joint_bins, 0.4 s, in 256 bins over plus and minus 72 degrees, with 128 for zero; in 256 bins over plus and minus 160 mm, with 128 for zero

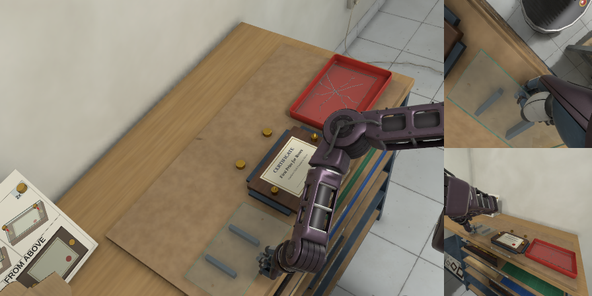R joints 74 -14 -114 86 -139 81 114, 449 170 76, 95 2 -31, -31 0 -95, 0, tips 20 62 85, 20 71 105, 6 71 106, -8 34 56, -18 33 51. Torso joints 764. Base. Camera 94 533 1089, 47 -43 -77, -79 -59 -15

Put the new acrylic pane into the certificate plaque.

137 127 127 134 135 128 131 0 128 128 128 128 128 128 128 128 128 128 128 128 128 128 128 128 128 128 128
